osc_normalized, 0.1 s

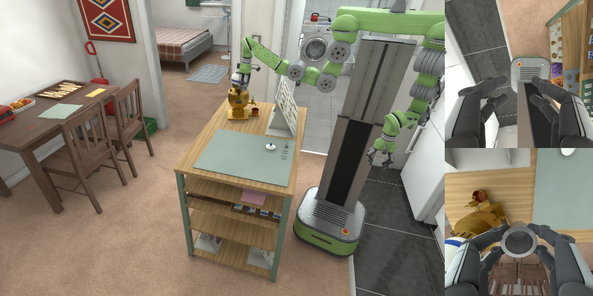R 173 -696 1165, 0 -9 -100, 97 25 -3, 27, tips 19 -22 145, 18 21 146, -18 21 146, -18 -22 145. L 238 132 937, 0 0 -100, 0 -100 0, 40, tips 18 28 146, 18 -28 146, -18 -28 146, -18 28 146. Base. Camera 1540 21 1794, -68 -44 -58, -53 85 -2

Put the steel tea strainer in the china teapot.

[-0.089, -0.065, 0.084, -0.006, -0.003, -0.053, 0.80, 0.000, 0.000, 0.000, 0.000, 0.000, 0.000, 0.000, 0.000, 0.000, 0.000, 0.000, 0.000, 0.000, 0.000, 0.000, 0.000, 0.000, 0.000, 0.37, 0.000, 0.000, 0.000, 0.000, 0.000, 0.000, 0.000, 0.000, 0.000, 0.000, 0.000, 0.000, 0.000, 0.000, 0.000]
